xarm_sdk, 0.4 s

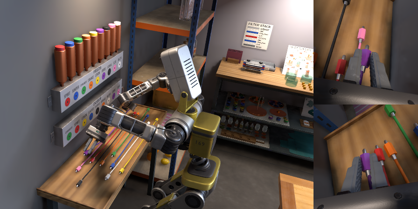R 498 -332 69, 8 -77 -64, -97 10 -24, 15. L 483 219 72, 13 77 -63, 96 6 27, 15. Base. Camera -236 1294 1038, 29 -84 -46, -92 -37 10
right.set_servo_cartesian([497.9, -331.5, 68.7, -159.6, -47.1, -111.2])
right.set_gripper_position(117)
left.set_servo_cartesian([482.9, 218.6, 71.7, 156.3, -46.8, 111.4])
left.set_gripper_position(116)
base.move(0.0, 0.0, 0.0)

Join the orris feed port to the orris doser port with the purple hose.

right.set_servo_cartesian([455.8, -330.4, 112.2, -165.6, -42.3, -95.8])
right.set_gripper_position(0)
left.set_servo_cartesian([425.1, 186.0, 138.8, 159.2, -42.0, 95.1])
left.set_gripper_position(2)
base.move(-0.1, 0.0, 0.0)
